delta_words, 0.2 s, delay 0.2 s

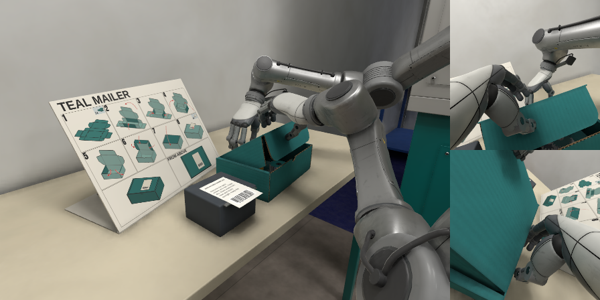R 66 318 852, 0 100 0, -62 0 -78, 45, tips 14 20 134, 24 81 135, 7 81 135, -11 82 131. L 140 207 709, -11 77 62, 67 52 -53, 47, tips 13 -18 134, 25 -81 135, 6 -82 135, -11 -82 131. Base. Camera 372, 0 36 93, 100 1 0

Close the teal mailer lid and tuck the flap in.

R left 1 tipaway 0 open 1t500500500i501501500m500500500r500500500 L right 9 down 42 near 6 tipaway 8 tipleft 9 close 3t501497500i500501500 B500500500
